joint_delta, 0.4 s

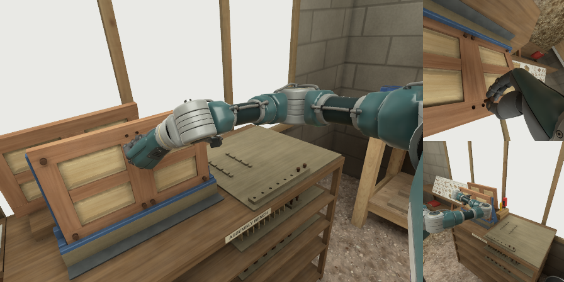R joints 79 34 -78 111 25 -75 -66, 655 -50 311, 96 -29 2, 19 57 -80, 5, tips 15 37 124, 24 56 125, 6 57 125, -10 43 56, -22 41 51. Torso joints 711. Base. Camera 174 297 567, 53 -73 -43, -83 -55 -8

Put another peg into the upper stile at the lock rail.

R501488493489474508496495t502512496i499494498m500495497r500499500l501500500 B500500500
